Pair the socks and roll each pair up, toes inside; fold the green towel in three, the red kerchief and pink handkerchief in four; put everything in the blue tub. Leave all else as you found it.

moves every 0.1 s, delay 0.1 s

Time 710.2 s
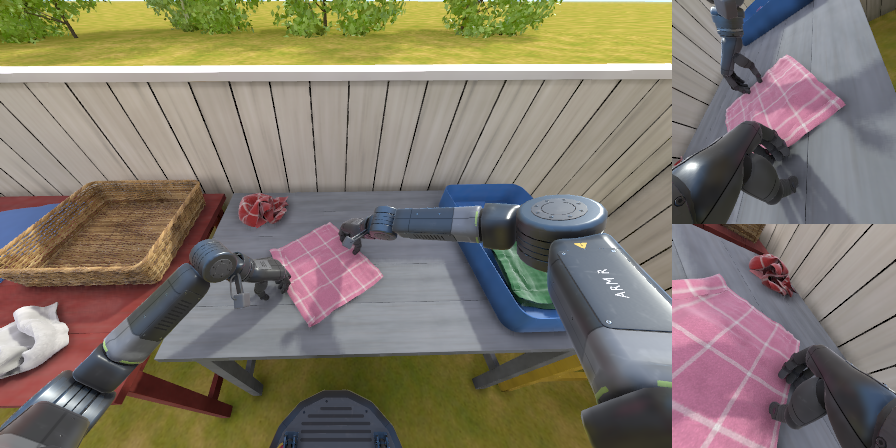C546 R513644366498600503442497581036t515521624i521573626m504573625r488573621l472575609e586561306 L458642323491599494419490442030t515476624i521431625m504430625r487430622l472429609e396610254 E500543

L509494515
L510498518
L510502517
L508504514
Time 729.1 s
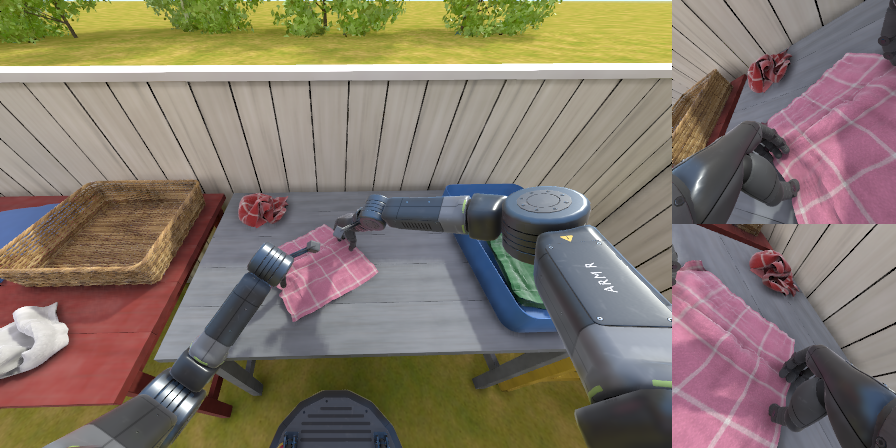C546 R509641367503600496443505582041t515519624i521574625m504575625r488575621l472577609e580559308 L460641334503600496551495414040t515480625i521426626m504425626r487425621l472423609e427624258 E500543

hold
hold
hold
R500501498 L501501500
R501503498 L502503500
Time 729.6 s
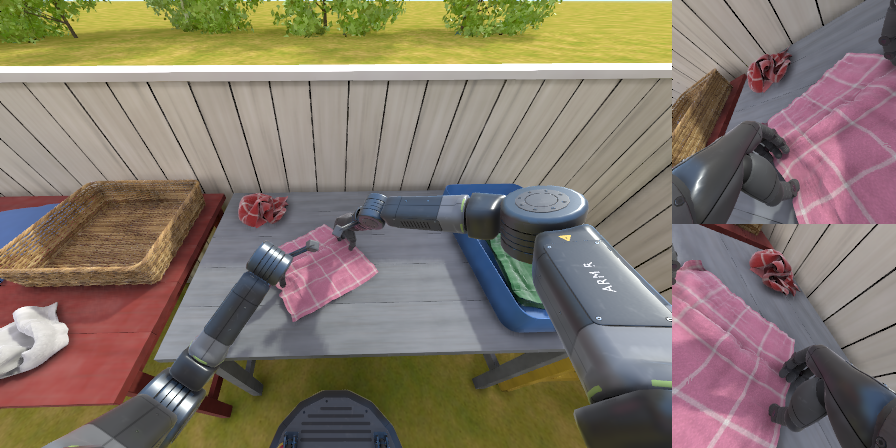C546 R509641367503600495443505582041t515519624i521574625m504575625r488575621l472577609e580559308 L460641334503600496551495414040t515480625i521426626m504425626r487425621l472423609e427624258 E500543

R501504498 L502504500
R501503498 L501504500
R501502498 L501503500
R500502499
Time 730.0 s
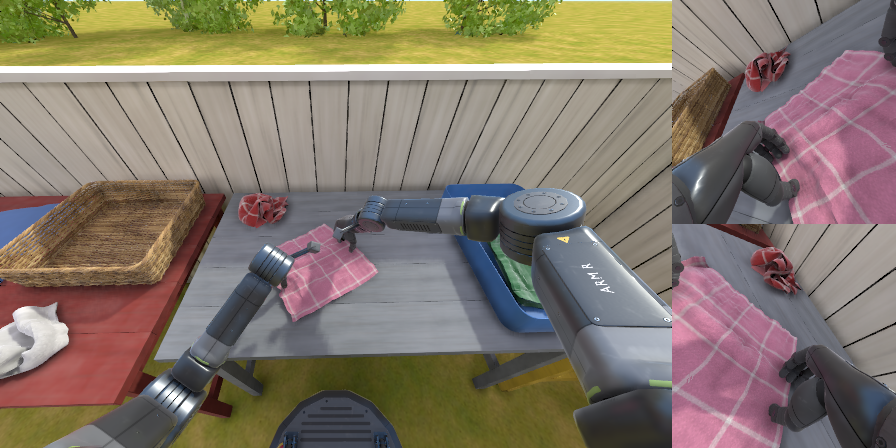C546 R509643367503600495443505582041t515519624i521574625m504575625r488575621l472577609e580560308 L460643335503600496551495414040t515480625i521426626m504425626r487425621l472423609e427624257 E500543

R500501499 L500500499
hold
hold
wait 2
R500501499 L500501500
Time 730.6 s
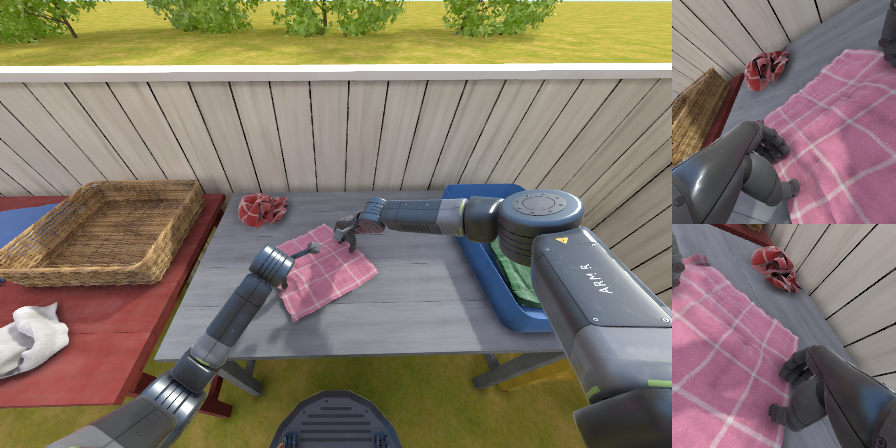C546 R509643367503600495443505582041t515519624i521574625m504575625r488575621l472577609e580560308 L460643335503600496551495414040t515480625i521426626m504425626r487425621l472423609e427625257 E500543

R500502499 L500502500
R500502499 L500502499
R501503499m499500500 L500503498
hold
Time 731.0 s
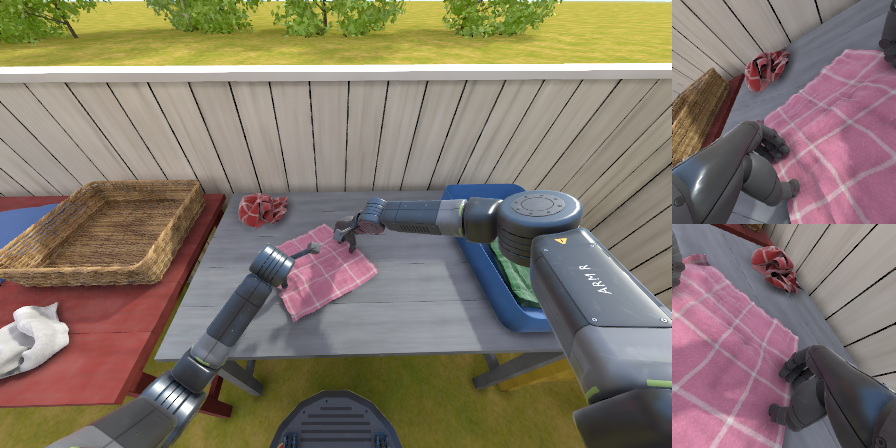C546 R509644367503600496443505582040t515519624i521574625m504574625r488575621l472577609e579561308 L460644335503600497551496414039t515480625i521426626m504426625r487425621l472423609e427625257 E500543

Li500499500
Ri501501501 L500502499m499499500
hold
Rm500501501
Li499499500
Ri500500501l501498500 Lt500499500i499500500l500501500
Rt500505500i500495500m500495500r500495500l501494500 L500503499t500494500i500505500m500505500r500505500l500505500
R500504498i500494500
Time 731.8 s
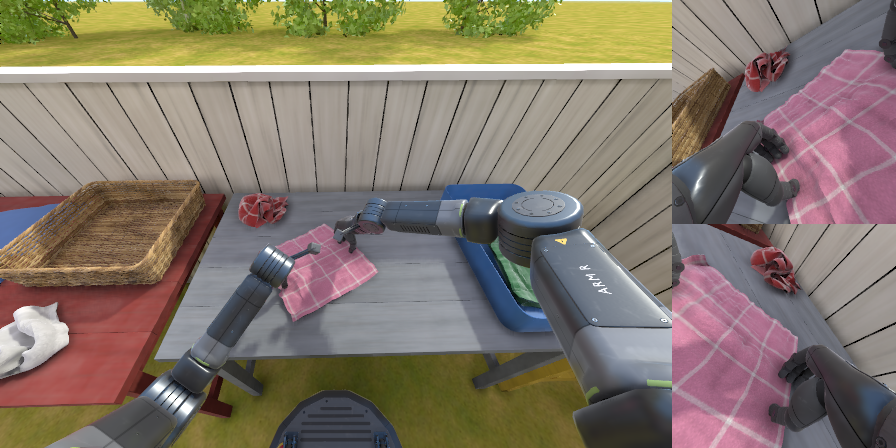C546 R509644367502600496443504582040t515519624i521573626m504574625r488575621l472576609e579561308 L460644335503600497551496414039t515480625i521426625m503426625r487425621l472424609e427625257 E500543

Ri500493500m500495500l500495500 Lt500494500i500505500l500505500
Rt500504500i500494500m500495500r500496500l500495500 Lt500495500i500505500m500505500r500504500l500505500
R502503498i500494500m500495500r500496500l500495500 Lt500495500i500505500m500505500r500504500l500505500
Rt500504500i500494500m500495500r500496500l500495500 Lt500495500i500505500r500504500l500505500
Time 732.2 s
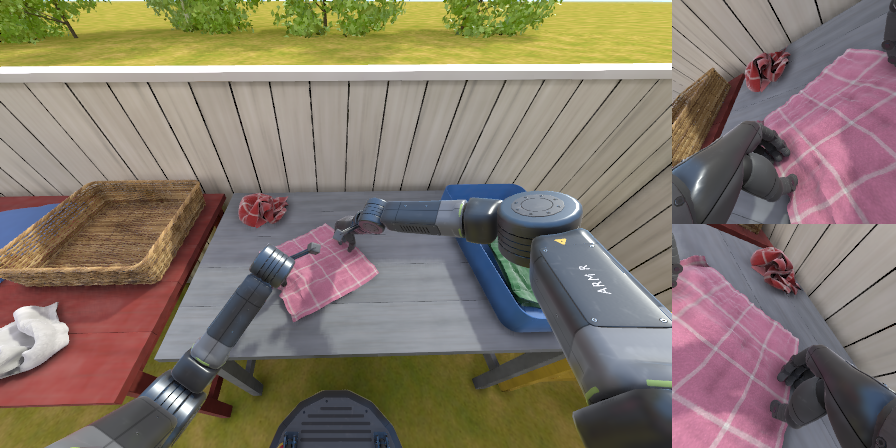C546 R509644367502600496443504582029t515524624i521567626m504568625r488570621l473570609e579561308 L460644335503600497551496414028t515473625i521431625m504431625r487431621l472429609e427625257 E500543

Rt500504500i500494500m500495500r500496500l500495500 Lt500495500i500505500m500505500r500504500l500505500
Rt500504500i500494500m500495500r500496500l500495500 Lt500495500i500505500m500505500r500504500l500505500
Rt500504500i500494500m500495500r500496500l500495500 Lt499495500i500505500r500504500l500505500
R501502498t500504500i500494500m500495500r500496500l500495500 Lt499495500i500505500m500505500r500504500l500505500
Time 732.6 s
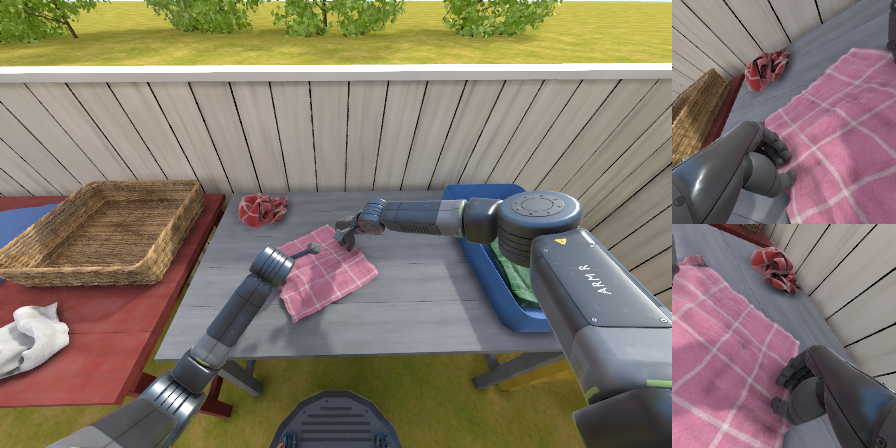C546 R509644367502600496443505582016t515529624i521559626m504561625r488564621l473562609e579561308 L460644335503600497551496414014t516467625i521438625m504438625r487437621l472437609e427625257 E500543

Rt500504500i500494500m500495500r500496500l500495500 Lt500495499i500505500m500505500r500504500l500505500
Rt500504500i500494500m500495500r500496500l500495500 Lt500494499i500505500m500505500r500504500l500505500
Rt500504500i500494499m500495500r500496500l500495500 Lt500495500i500505500m500505500r500505500l501505500
Rt500505500i500494499m500495500r500496500l500495500 Li500505500m500505500r500505500l501505500
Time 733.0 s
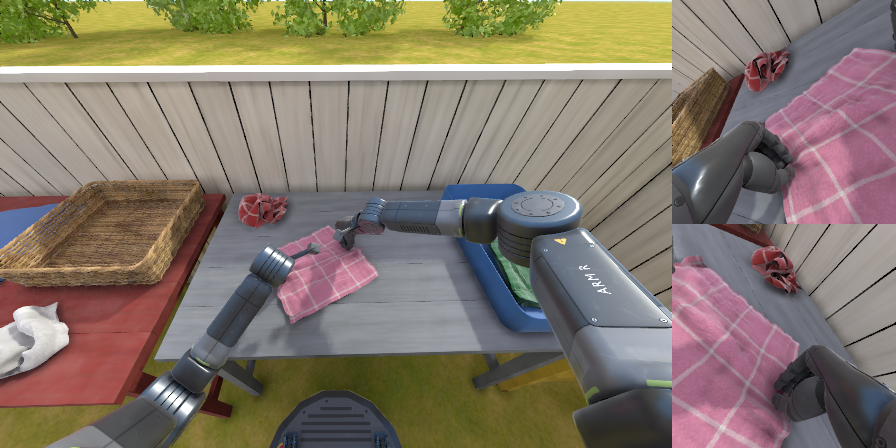C546 R509644367503600496443505582005t515534624i521552626m504555625r488559621l472556609e579561308 L460644335503600497551496414002t515461624i521444625m504444625r487441621l472443609e427625257 E500543

R501502498t500505500m500495500r500495500l500495500 Lt500496500i500505500m500505500r500505500l500505500
R501502499t500505500m500495500r500495500l500495500 Lt500493499i500506499m500505500r500505500l500505500
Rt500506500r500495500 Lt500496499i500502499m501506499r500505500l500504500
R501503499t500507500m500497500r500495500 L501502498i500504499m501502499r500506500
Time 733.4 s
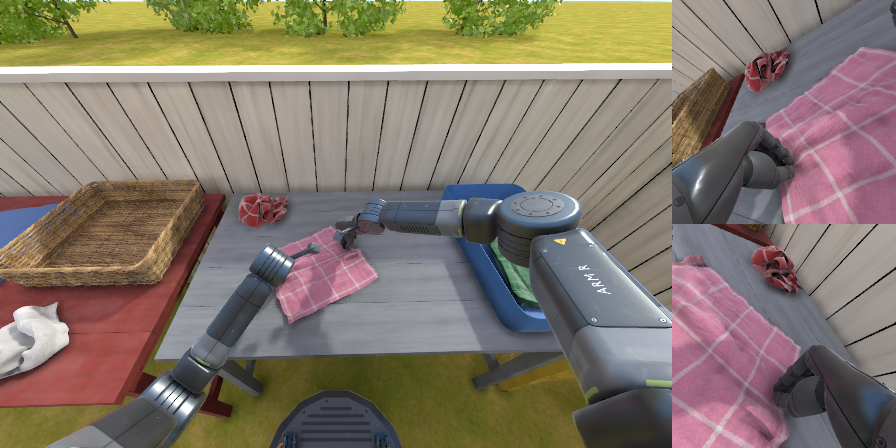C546 R509644367503600496443505582000t515537625i521547625m504549625r488553622l472550609e579561308 L460644335503600497551496414000t515461626i521446626m503448626r487448622l472449609e427625257 E500543

R501503499t500508499r500495500 Lt501482493i499512496m501505497
Rt500510499r500496500 Lt503470486i498519492m501508495
Rt501513496i499495498m501497499 L500502499t504462480i498522490m501511495
Rt503525490i498488495m501493497 Lt504462480
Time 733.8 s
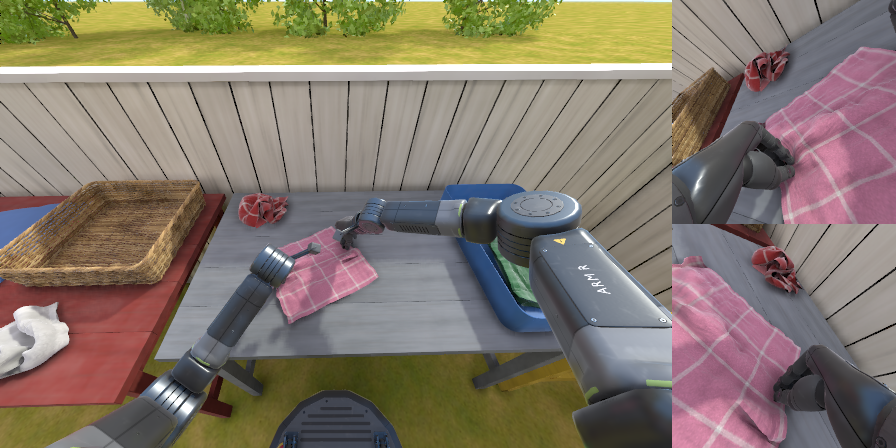C546 R509644367503600496443505582000t514539626i521548625m504547626r488548622l472549609e579561308 L461644335503600496551495414000t516461625i523447626m505448625r487453622l472451609e427625257 E500543

Rt505539481i498481491m501491495
Rt506540480i499480490m501490494 Lm499510494
Li498522490
Rm502491495
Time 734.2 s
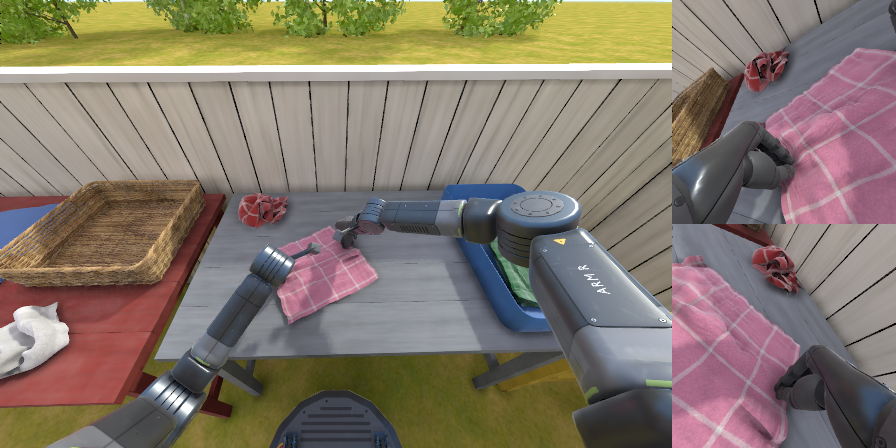C546 R509644367503600496443505582000t513544625i520548625m503546625r488547622l472549609e579561308 L460644335503600496551495414000t515460625i521446626m504449625r487453622l472451609e427625257 E500543

hold
R500500499 L499500499t505462480
R500497499 L499498499
R500494499 L499496499
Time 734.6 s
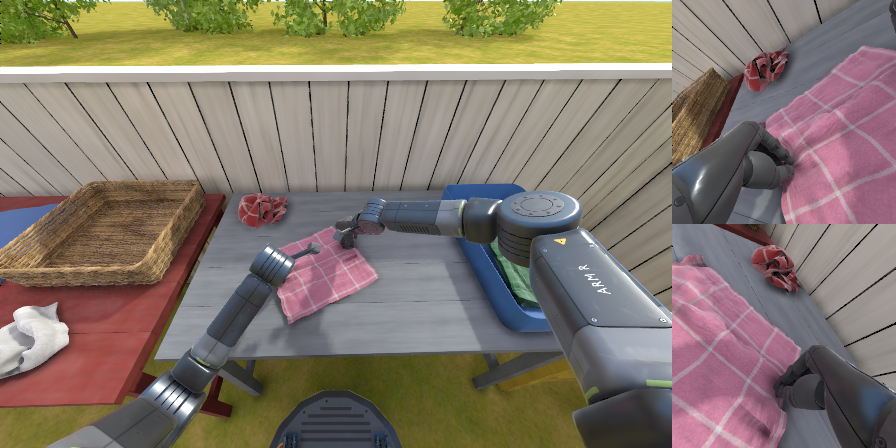C546 R509644367503600496443505582000t514545625i521549625m505546625r488547622l472549609e579561308 L460644335503600496551495414000t515460625i521446626m502450625r487453622l472451609e427625257 E500543

R500492499m500491494 L500494499i498523489
R500494499
hold
Lm502505498
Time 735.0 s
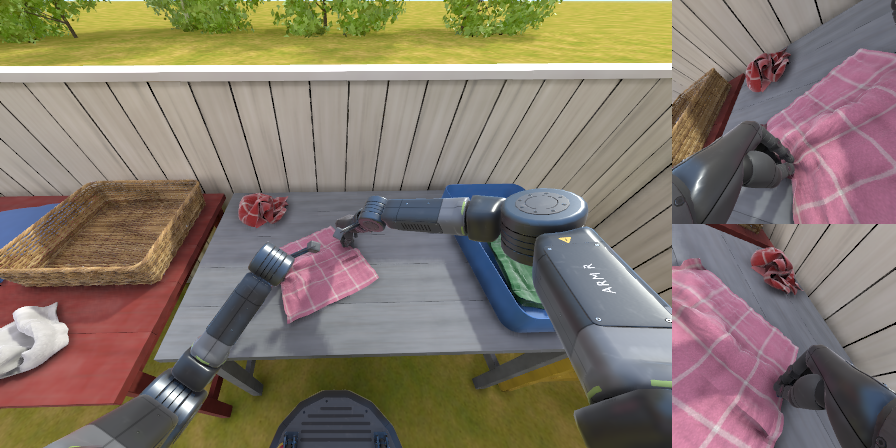C546 R509642367503600495443506582000t513546624i521550625m503546625r488547622l472549609e580560308 L460642335503600496551495414000t517457625i522445627m503454623r487453622l472451609e427624257 E500543

Rt502498501i500499500m501504501r500504500l500502500
Rt502497500i500501500m501504500l500504500
Lm500506497
R500498498t500494500i500504501m500507501r500506501l499507501 L500498499
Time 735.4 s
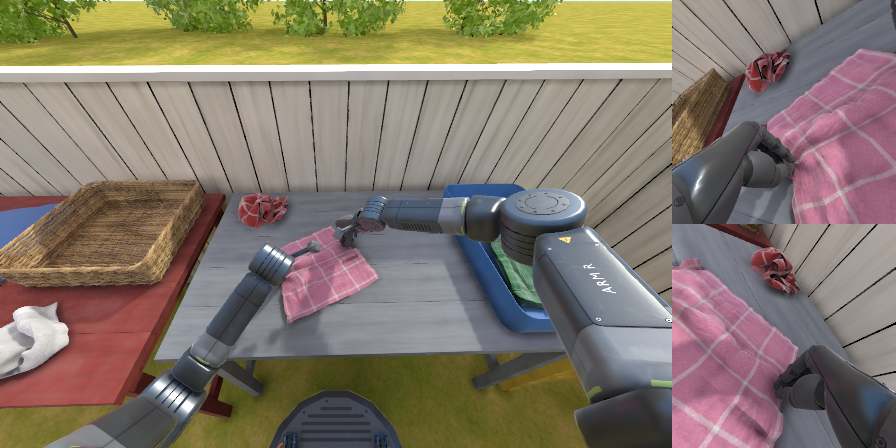C546 R509642367503600495443506582000t514543625i522552626m504549625r488550621l472551609e580560308 L460642335503600496551495414000t518457625i523445627m505453624r487453622l472451609e427624257 E500543

Rt500484500i501514501m499517501r500511500l499513501 L500496499
R502497497501500500500t501482500i500521500m500521502r500523501l500521500 L500495500
R502497496501500501500t501481499i499518499m501520499r500517500 L500494500
R502497496501500501500i499512498 L501493499
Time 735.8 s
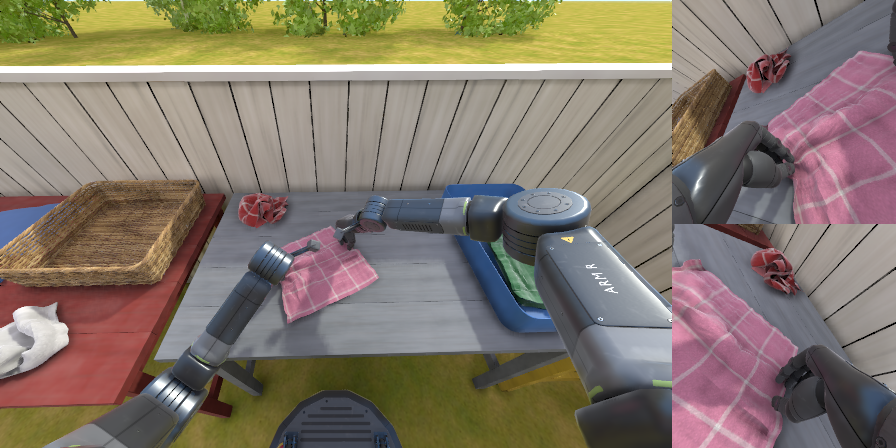C546 R510641366503600496443505582024t515528625i522567627m503567627r487567622l471568610e581559307 L460641335503600496551495414000t517457625i523445627m505454623r487453622l472451609e428624258 E500543

R502497496501501501500r500506499l501506499 L501493499
R502497496l501504500 L500494499
R502497496501500500500i500501500 L500494499
R501497496 L500493499
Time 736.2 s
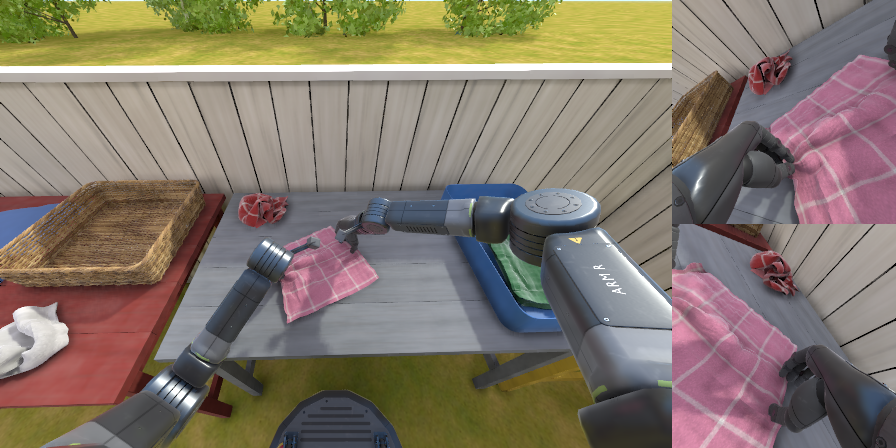C546 R510641365502600497443503582042t515519624i521575625m504576625r487576622l473577609e583559307 L460639335503600496551495414000t517457625i523445627m505454623r487453622l472451609e428624259 E500543

R501497496501500501500 L500493499
R502497496 L500493499
R503497496501500501500 L501493499
R501497496 L500494499
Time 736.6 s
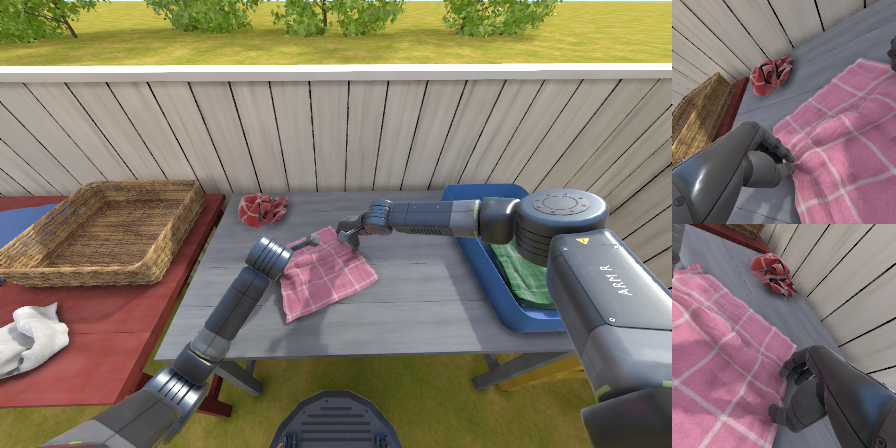C546 R511640364501600498443502582042t515518624i521575625m504576625r487576622l473578609e585559306 L460636335503600496551495414000t517457625i523445627m505454623r487453622l472451609e428624260 E500543

R501498497501500500500 L500496499
hold
hold
R500499499
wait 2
R499501499
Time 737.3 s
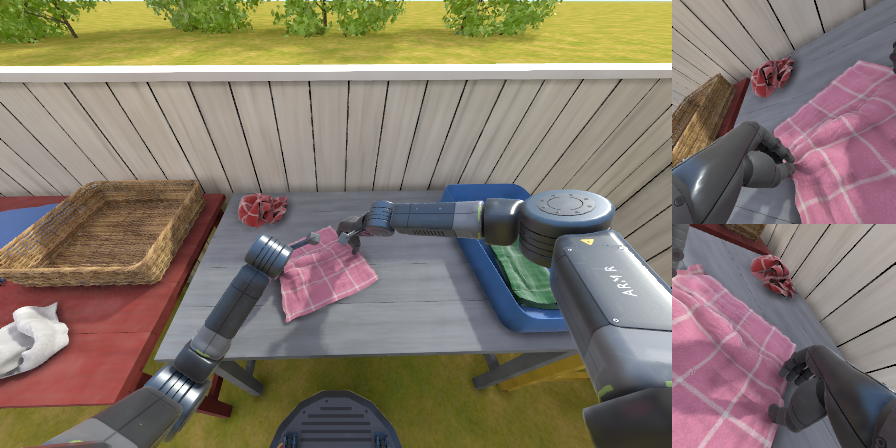C546 R511639363501600499443501582042t515518624i521575625m504576625r487576622l473578609e586559306 L461635335503600496551495414000t517457625i523445627m505454623r487453622l472451609e428623261 E500543

R499504499
R499506499
R499506499
R499505499
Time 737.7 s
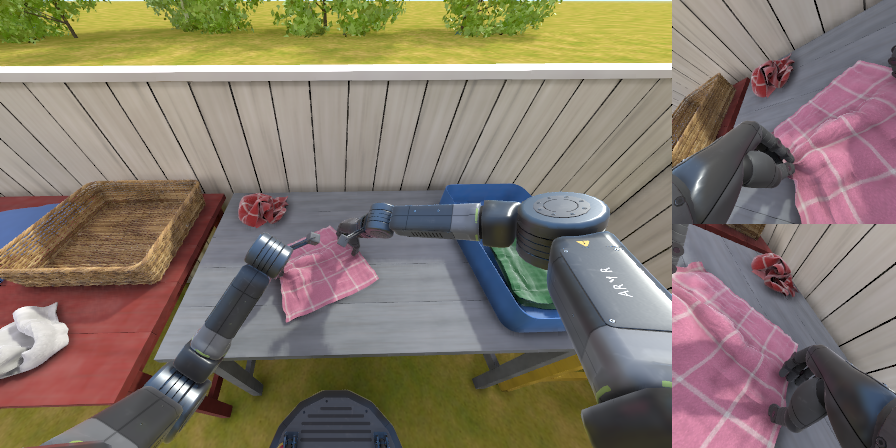C546 R511642363501600499443501582042t515518624i521575625m504576625r487576622l473578609e586560306 L461635335503600496551495414000t517457625i523445627m505454623r487453622l472451609e428623261 E500543

R500503499
R500501499
hold
hold
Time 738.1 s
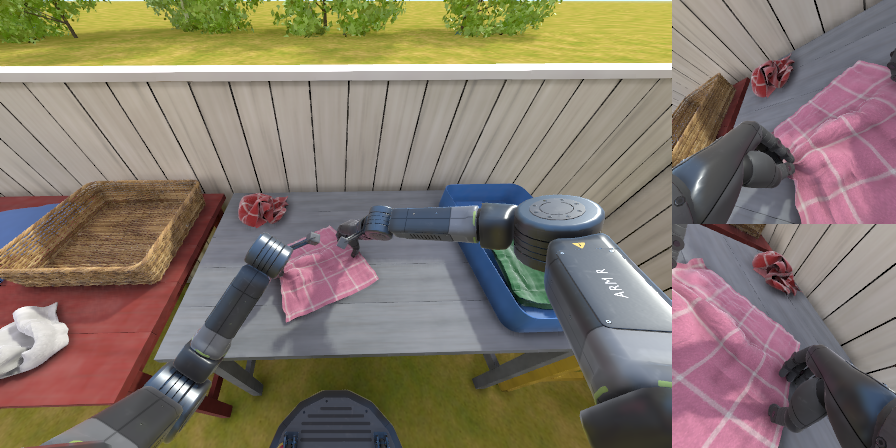C546 R511643363501600499443501582042t515518624i521575625m504576625r487576622l473578609e585561306 L461635335503600496551495414000t517457625i523445627m505454623r487453622l472451609e428623261 E500543

hold
R500501499
R500502499
R500503499
R500502499
R500503499
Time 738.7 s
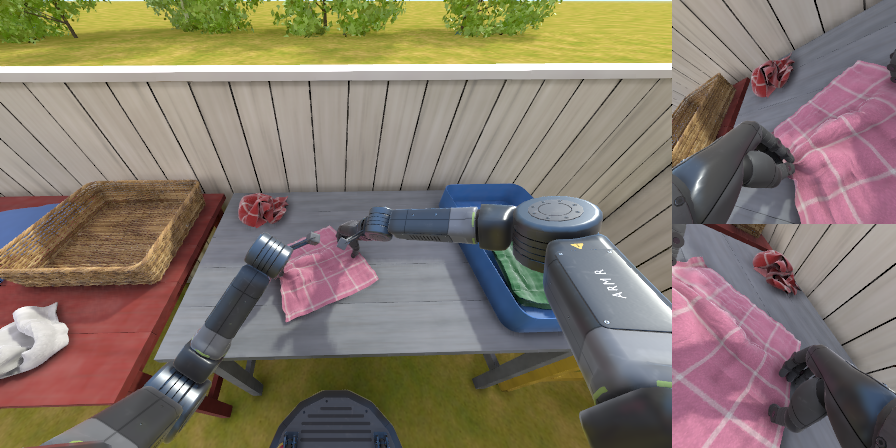C546 R511644363501600500443501582042t515518624i521575625m504576625r487576622l473578609e585562306 L461635335503600496551495414000t517457625i523445627m505454623r487453622l472451609e428623261 E500543

Rm500500501 L500499500
Ri500501501
R501503498
Rt500500501
R501504498
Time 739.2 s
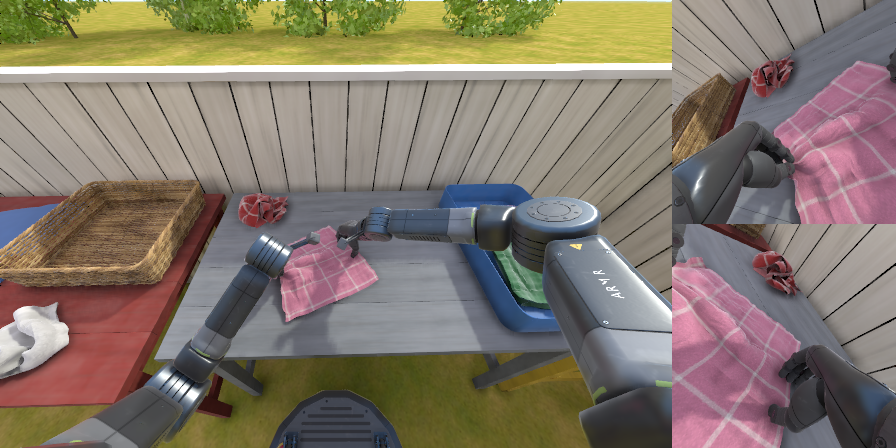C546 R511644363500600500443500582041t515518624i521574625m504575625r487576622l473578609e585562306 L461635335503600496551495414000t517457625i523445627m505454623r487453622l472451609e428623261 E500543

Ri500502500
Rt500503500i500498500m500498501r500498500l500499500
Rt500506500i500495500m500495500r500495500l500496500
hold
Rt500506500i500494500m500495500r500495500l500496500
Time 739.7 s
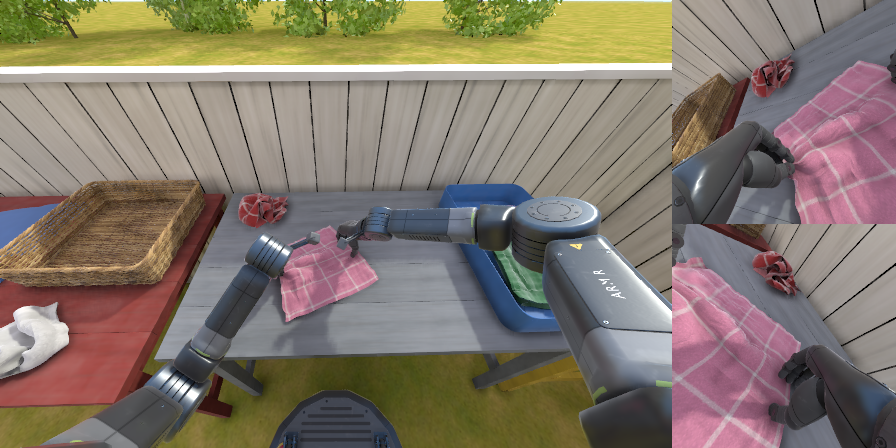C546 R510644363500600500443500582036t515520625i521572626m504572625r487573622l473575609e585562306 L461635335503600496551495414000t517457625i523445627m505454623r487453622l472451609e428623261 E500543

Rt500506500i500494500m500495500r500495500l500496500
R501504498t500506500i500494500m500495500r500495500l500496500
Rt500507500i500494500m500495500r500495500l500496500
Rt501507499i500494500m500495500r500495500l500495500
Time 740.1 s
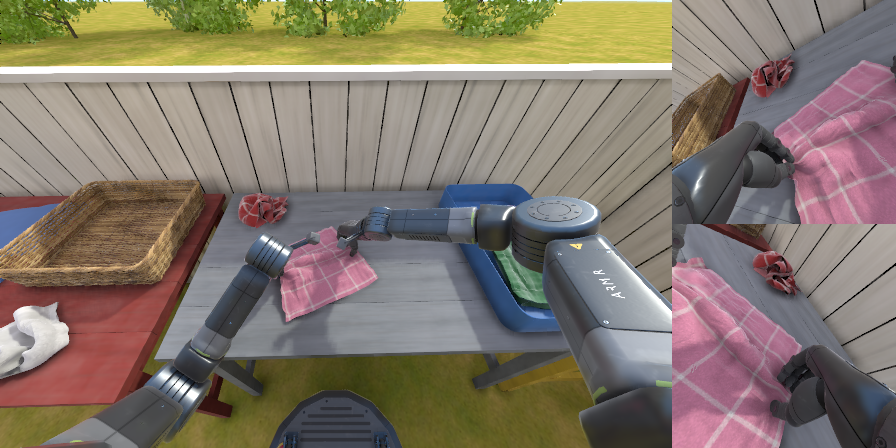C546 R510644363500600500443501582026t514525625i521565626m504566625r487567622l473571609e585562306 L461635335503600496551495414000t517457625i523445627m505454623r487453622l472451609e428623261 E500543

R501503499t501507499i500494500m500495500r500495500l500495500
Rt501507500i500494500m500495500r500495500l500495500
Rt500504500i500494500m500495500r500495500l500494500
Rt500504500i500493500m500495500r500495500l500494500
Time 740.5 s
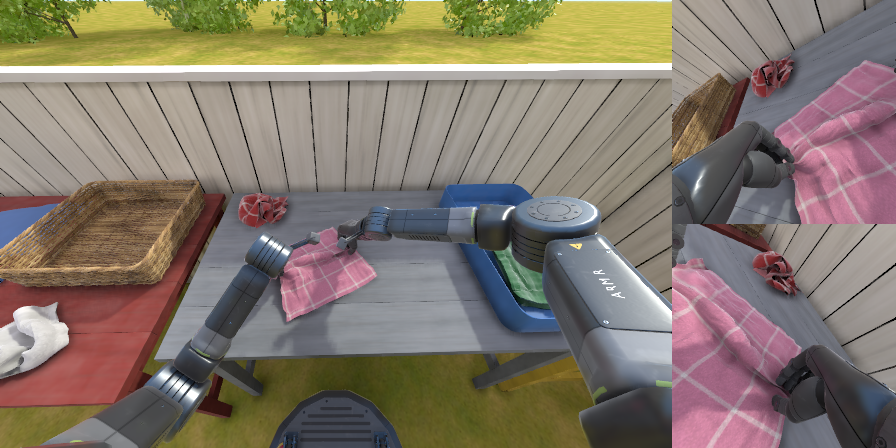C546 R510644363500600500443500582012t515532625i521559626m504560625r487561622l472565609e585562306 L461635335503600496551495414000t517457625i523445627m505454623r487453622l472451609e429623261 E500543

Rt500506500i500493500m500495500r500495500l500494500
Ri500493499m500495500r500495500l500494500
R502504498t500506500i500492498m500495500r500495500l500494500
R502504498t500508499m500494500r500495500l500494500
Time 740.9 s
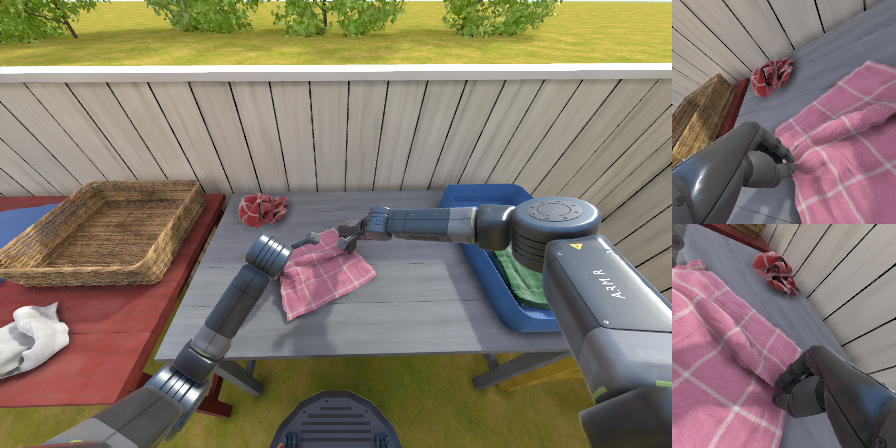C546 R510644363500600500443500582003t515535625i521553626m504554626r487555622l472557610e585562306 L461635335503600496551495414000t517457625i523445627m505454623r487453622l472451609e428623261 E500543

Rt500503499i500497499m500494500r500495500l500494500
R502504498m500494499r500495500l500495500
Rt501518494i499491496m500496497r500496500
Rt502532488i498485494m500494496
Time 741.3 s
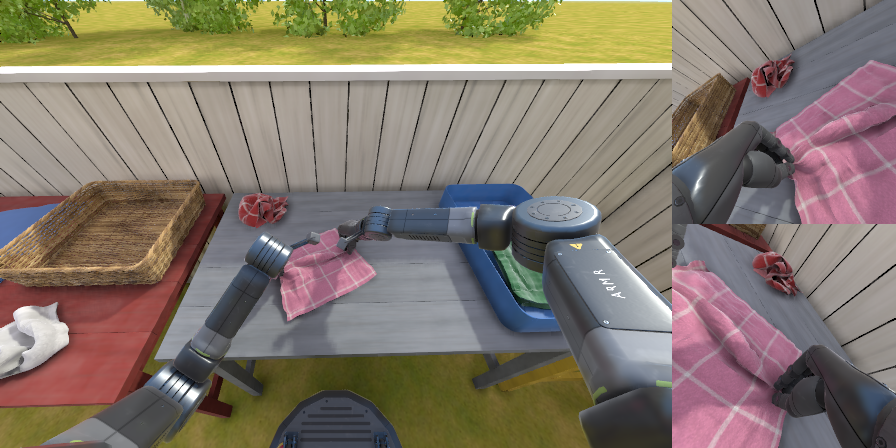C546 R510644363500600500443500582001t515534626i521550626m504550626r487549622l472550610e585562306 L461635335503600496551495414000t517457625i523445627m505454623r487453622l472451609e429623261 E500543

Rt504542480i497479490m501491494
hold
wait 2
R501499498 L500497499
R501495498500501500500 L500495499501500500500
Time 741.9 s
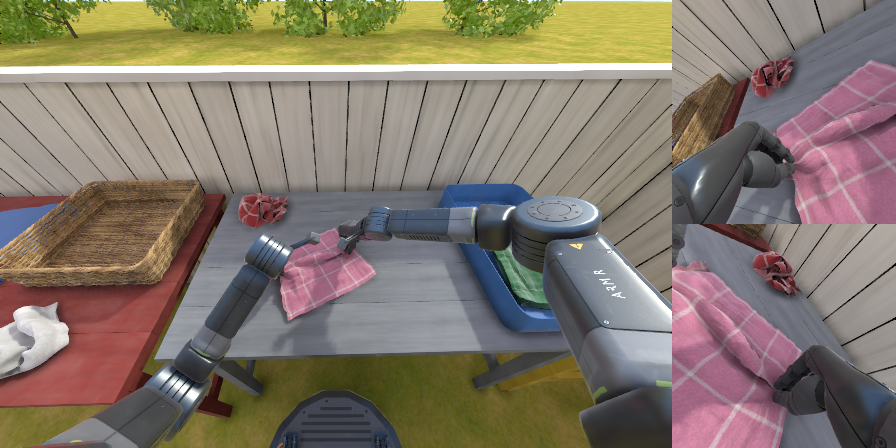C546 R510644363500600500443500582000t516537626i522551626m505551626r487547622l472549610e585562306 L461635335503600496551495414000t517457625i523445627m505454623r487453622l472451609e428623261 E500543

R501488499501502501500 L500492500502500501500
R501481499501502501500 L500489499502501501500
R501478499501502501500 L500488498502502501500
R501478499501502501500 L500488498502501502500
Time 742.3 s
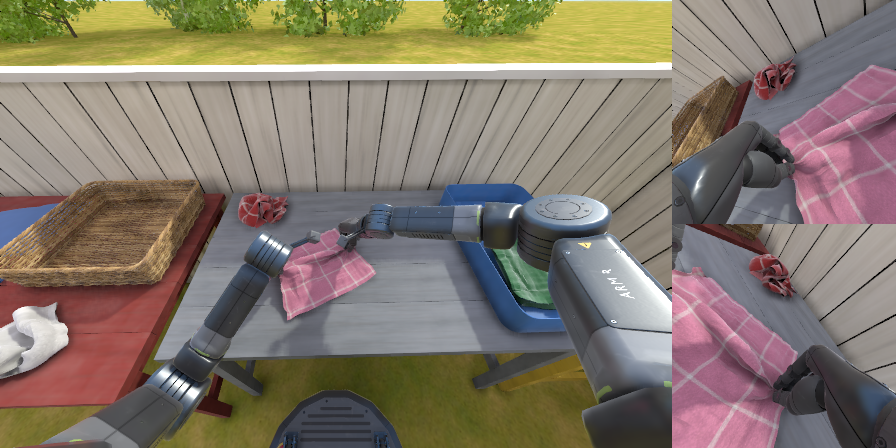C546 R511640363500600500445499583000t516537626i522551626m505551626r487547622l472549610e587560305 L461632335502600498550497414000t517457625i523445627m505454623r487453622l472451609e428623262 E500543

R501479499501502501500 L500488499502501502500
R501479500501502500500 L501487500503501501500
R501479499501502500500e504488499 L500486500503501501500
R502479499502503501500e506487498 L500486500502502502500
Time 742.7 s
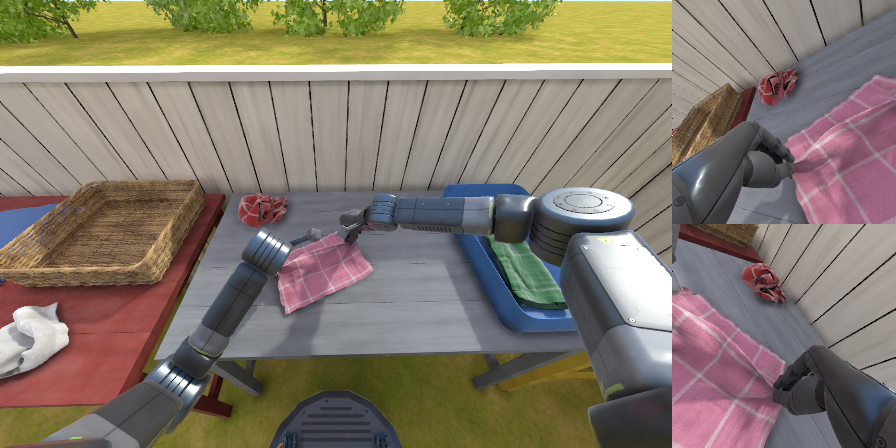C546 R511631363499600502447498585000t516537626i522551626m505551626r487547622l472549610e589556305 L461627335500600501549501413000t517457625i523445627m505454623r487453622l472451609e428622263 E500543

R502479499502504501500 L500485500502503502500
R503480500502504501500 L501484501503504501500
R504480500502505501500 L501483503503506501500
R506481500503506501500 L501483507503507501500
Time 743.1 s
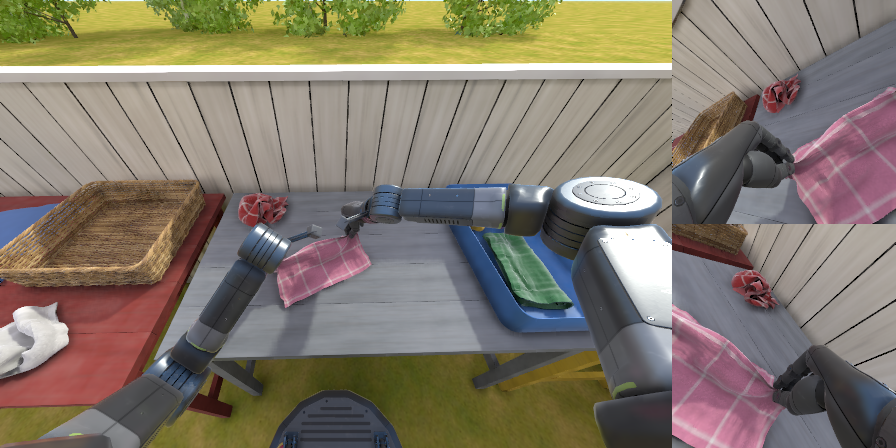C546 R512623363497600505452494587000t516537626i522551626m505551626r487547622l472549610e592552304 L461621336498600505545505411000t517457625i523445627m505454623r487453622l472451609e427621266 E500543

R507482500503506501500 L501484510503508501500
R508484500503506501500 L502485512503507501500e494491511
R508486501502505501500 L502485513503507501500
R508487501502505501500 L503486513503507500500
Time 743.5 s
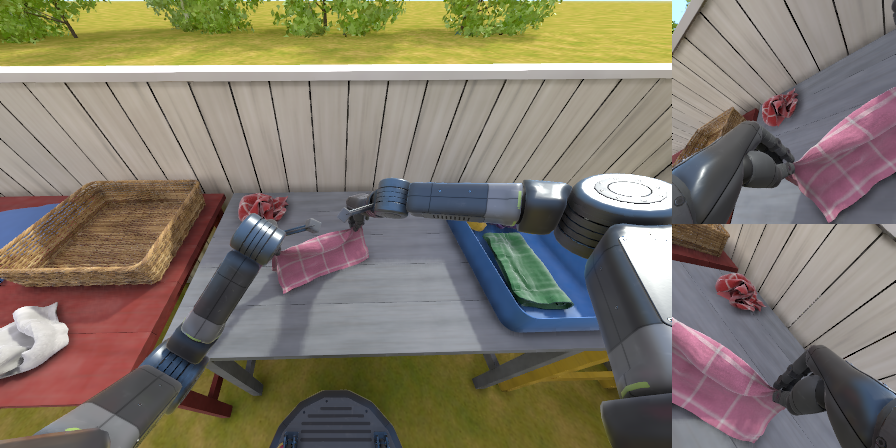C546 R515616364496600509460490591000t516537626i522551626m505551626r487547622l472549610e595549302 L461615340497600509535510407000t518457625i523445627m505454623r487453622l472451609e426618270 E500543

R508488501502505501500 L503487514503506500500
R508488501503505501500 L503487515503506501500
R508488501503505501500 L503488515503507501500
R509489501502505501500 L503489515503507501500
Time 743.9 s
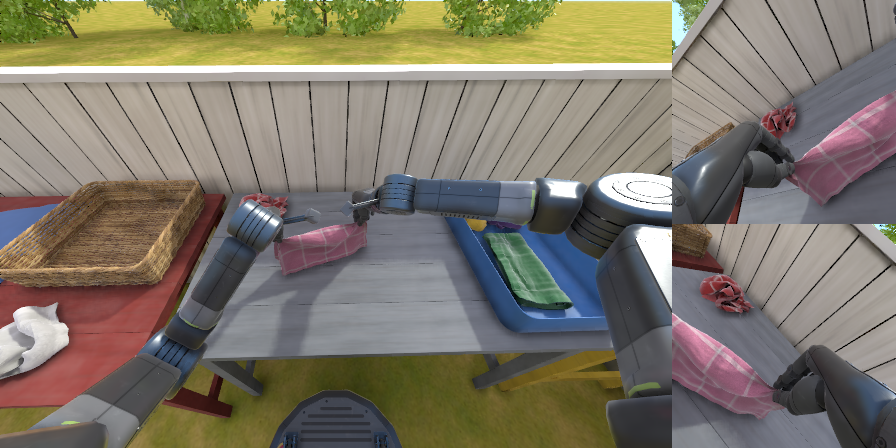C546 R518611365495599513466486593000t516537626i522551626m505551626r487547622l472549610e598548301 L462610346497599514526514405000t518457625i523444627m505454623r487453622l472451609e425614275 E500543

R508490501502506501500 L503489515503507500500
R508490501503506501500e503495498 L503489515503507500500
R507491501503506500500 L503490516503508500500
R508491502503507500500 L504491516503508500500
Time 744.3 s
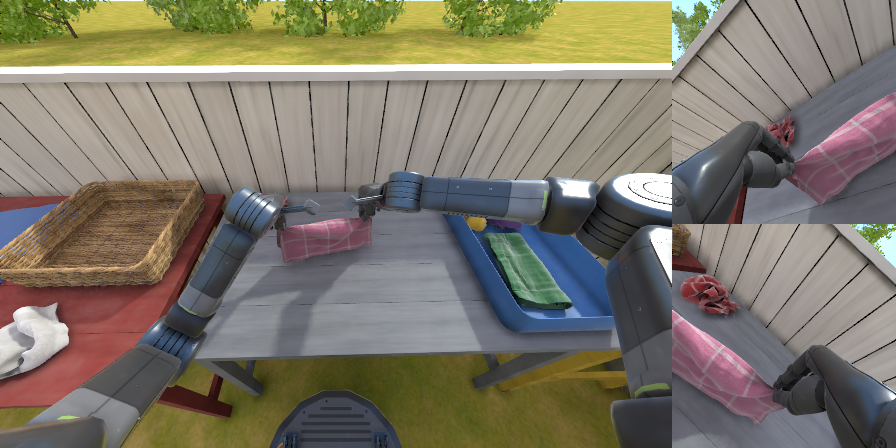C546 R522607366495598517474483595000t516537626i522551626m505551626r487547622l472549610e600547299 L464606353498598518516518403000t518457625i523444627m505454623r487453622l472451609e424611278 E500543

R507492502502507500500 L504492517503508500500
R507492502502507500500 L504493517502508500500
R506493502502507500500 L504493517502508500500
R506494502503506501500 L505494516503508500500
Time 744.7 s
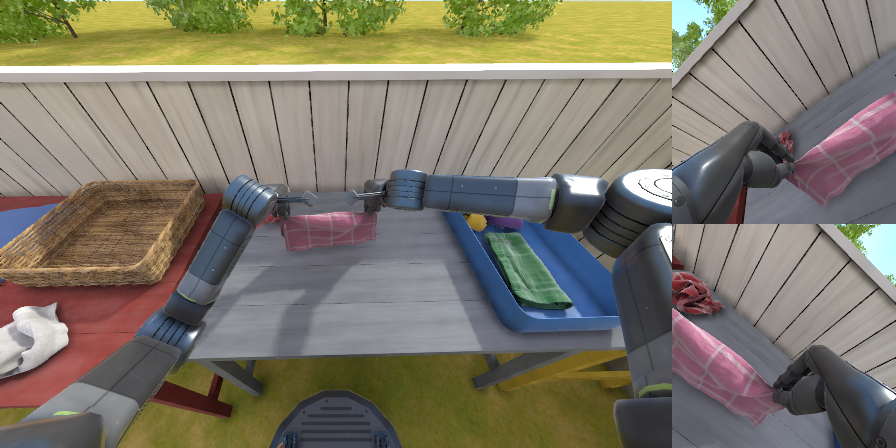C546 R525603367497598520484479597000t516537626i522551626m505552626r487547622l472549610e601546299 L466602361500598521505521402000t518457625i523444627m505454623r487453622l472451609e424608281 E500543

R505496501502505500500 L504495513503506500500
R504497500501504500500 L503497509502504500500
R501498500501502500500 L501498504
hold
